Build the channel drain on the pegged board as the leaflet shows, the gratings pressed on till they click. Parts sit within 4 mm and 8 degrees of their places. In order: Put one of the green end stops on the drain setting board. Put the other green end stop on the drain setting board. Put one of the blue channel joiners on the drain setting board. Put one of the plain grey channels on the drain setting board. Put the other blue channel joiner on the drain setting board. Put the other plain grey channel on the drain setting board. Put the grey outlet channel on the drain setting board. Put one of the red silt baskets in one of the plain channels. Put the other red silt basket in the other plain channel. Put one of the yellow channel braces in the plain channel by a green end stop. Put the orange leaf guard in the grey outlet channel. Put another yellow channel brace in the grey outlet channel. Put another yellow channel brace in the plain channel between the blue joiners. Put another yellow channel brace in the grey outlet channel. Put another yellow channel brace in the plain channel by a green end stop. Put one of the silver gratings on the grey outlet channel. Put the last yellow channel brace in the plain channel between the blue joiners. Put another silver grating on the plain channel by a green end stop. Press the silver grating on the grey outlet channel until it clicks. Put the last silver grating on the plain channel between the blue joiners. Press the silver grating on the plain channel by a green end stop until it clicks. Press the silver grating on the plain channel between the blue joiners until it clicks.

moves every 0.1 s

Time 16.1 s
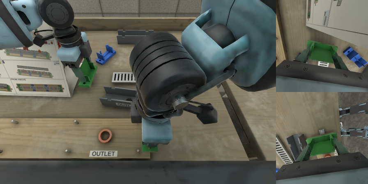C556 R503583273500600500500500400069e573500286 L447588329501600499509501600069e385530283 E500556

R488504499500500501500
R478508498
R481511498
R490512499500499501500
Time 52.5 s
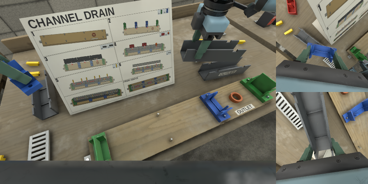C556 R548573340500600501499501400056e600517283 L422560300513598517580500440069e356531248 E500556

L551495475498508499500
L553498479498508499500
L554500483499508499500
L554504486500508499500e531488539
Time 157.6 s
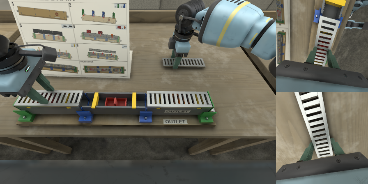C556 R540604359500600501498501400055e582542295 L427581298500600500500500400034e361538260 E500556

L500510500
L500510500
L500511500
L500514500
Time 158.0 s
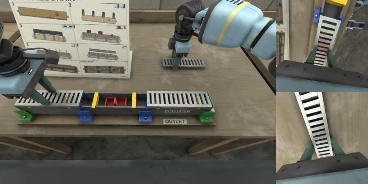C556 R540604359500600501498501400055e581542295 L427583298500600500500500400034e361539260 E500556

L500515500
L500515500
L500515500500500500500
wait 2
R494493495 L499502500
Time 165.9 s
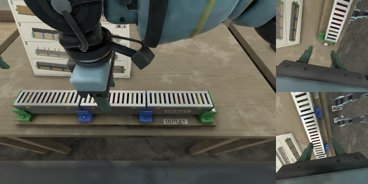C556 R477566289499600500498500400060e554517295 L396566305500600500500500400060e354534245 E500556

R500496497
hold
hold
hold
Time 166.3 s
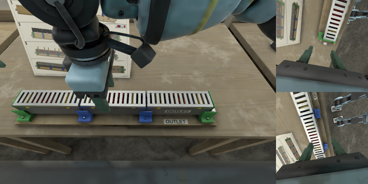C556 R477565288499600500498500400060e553516294 L397565305500600500500500400060e354534245 E500556

hold
hold
hold
hold
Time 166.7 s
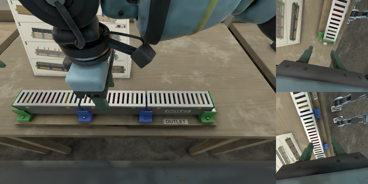C556 R477565288499600500498500400060e553516295 L396565305500600500500500400060e354534245 E500556

hold
hold
hold
hold
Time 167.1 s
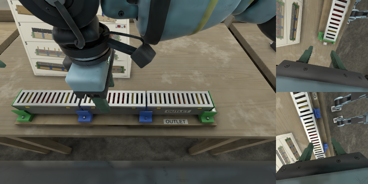C556 R477565288499600500498500400060e553516295 L397565305500600500500500400060e354534245 E500556

done
